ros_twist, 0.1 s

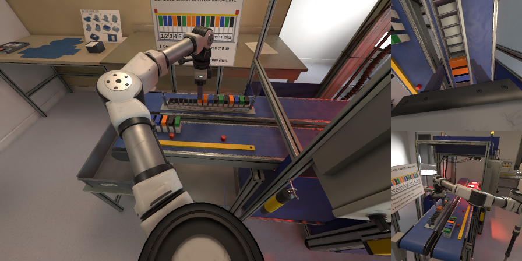R 841 34 994, -2 1 -100, 100 2 -2, 62. Base. Camera 248 6 1394, 66 5 -75, 8 -100 0

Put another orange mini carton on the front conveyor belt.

twist: {linear: {x: 0.000, y: 0.000, z: 0.000}, angular: {x: -0.04, y: -0.01, z: -0.02}}
gripper: {position: 0.062}
cmd_vel: {linear: {x: 0.000, y: 0.000}, angular: {z: 0.00}}
